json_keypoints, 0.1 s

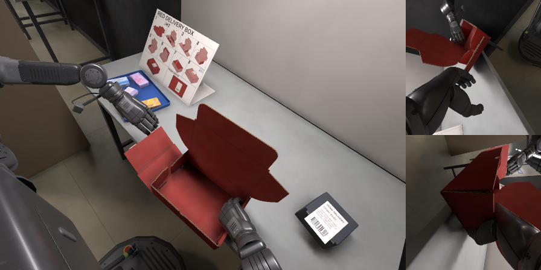R 400 -115 24, 68 1 -74, -3 100 -1, 4, tips 14 36 123, 20 55 122, 4 55 125, -12 56 121, -27 57 110. L 375 320 88, 38 1 -92, -3 100 -1, 56, tips 15 -11 124, 21 -82 126, 4 -81 125, -12 -83 121, -28 -86 109. Base. Camera 148 -109 635, 52 36 -78, 68 -73 11
{"right": {"points": [318.5, -116.6, 112.5, 399.9, -126.9, 24.1, 399.3, -103.3, 23.9], "thumb": [13.8, 36.4, 123.4], "index": [20.4, 54.7, 122.5], "middle": [3.9, 55.1, 125.1], "ring": [-12.1, 55.6, 121.0], "little": [-27.1, 57.0, 109.6]}, "left": {"points": [329.6, 319.5, 199.5, 373.9, 358.2, 88.2, 376.5, 282.3, 88.7], "thumb": [14.7, -10.6, 124.3], "index": [21.5, -82.4, 125.6], "middle": [4.2, -80.9, 125.0], "ring": [-12.0, -82.9, 121.1], "little": [-27.6, -85.5, 109.1]}, "base": [0.0, 0.0, 0.000]}

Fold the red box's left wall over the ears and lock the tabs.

{"right": {"points": [317.3, -121.1, 103.7, 400.9, -127.1, 17.2, 400.1, -107.1, 17.4], "thumb": [19.8, 72.8, 103.7], "index": [20.6, 45.4, 117.5], "middle": [4.6, 44.9, 120.4], "ring": [-11.5, 52.8, 119.9], "little": [-27.0, 57.0, 109.6]}, "left": {"points": [331.9, 277.7, 215.0, 376.1, 317.7, 103.9, 378.6, 240.4, 104.0], "thumb": [14.8, -10.6, 124.3], "middle": [4.2, -83.9, 125.0], "ring": [-12.1, -83.0, 121.1], "little": [-27.9, -85.2, 108.9]}, "base": [0.0, -0.1, -0.001]}
